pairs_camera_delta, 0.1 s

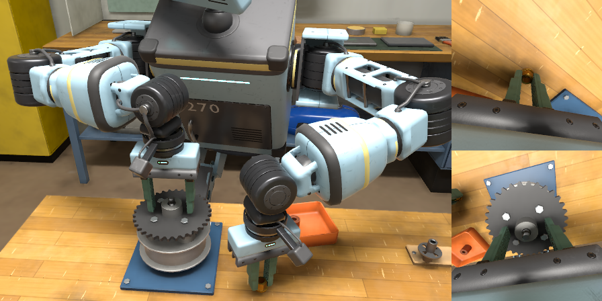R -102 100 704, 1 87 50, -100 -3 7, 62. L 63 231 679, 0 86 50, -94 17 -30, 18. Base. Camera 1344, 0 -87 -49

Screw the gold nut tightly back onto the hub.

R: position x=+1 y=-13 z=-6 rotation rx=+0.1 ry=+0.0 rz=+0.1 | L: position x=+0 y=-37 z=-21 rotation rx=+0.0 ry=-7.1 rz=-4.6 grip=-18 | base forward=+0 left=+0 turn_left=+0.0
